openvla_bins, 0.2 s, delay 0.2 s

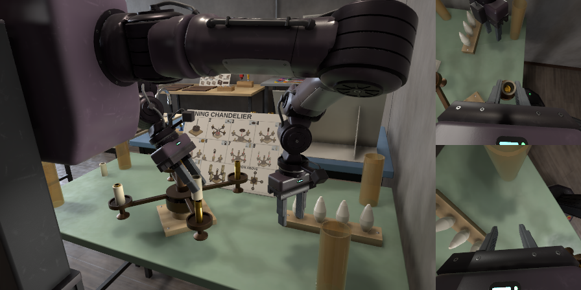R 180 176 720, 5 94 33, -87 21 -45, 46. L -50 95 709, 57 82 7, -39 33 -86, 26. Base. Camera 1308, -5 -94 -33

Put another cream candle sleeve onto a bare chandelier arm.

128 128 128 128 128 128 107 129 131 129 128 128 128 43 128 128 128
